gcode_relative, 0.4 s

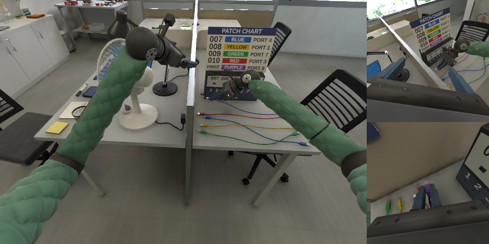R 883 -191 98, 28 70 -65, 93 -36 0, 13. L 773 -32 376, 72 -56 -41, -70 -62 -36, 110. Base. Camera 146 -6 626, 72 -3 -69, -4 -100 0

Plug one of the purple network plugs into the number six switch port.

T1 G91 G1 X-15.7 Y-24.7 Z18.4 A0.5 B0.3 C-16.3 S0.0
T2 G91 G1 X0.4 Y0.0 Z-0.3
